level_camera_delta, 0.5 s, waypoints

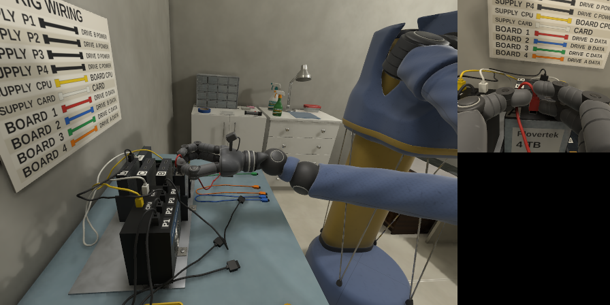R -120 253 497, -100 2 -5, -5 -5 100, 4, tips 0 -15 158, 15 8 160, -15 16 161. Base. Camera 1231, 3 41 91, 100 -7 0

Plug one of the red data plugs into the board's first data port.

R500502500500500500496t500513493i500490495m500488494 B500500500
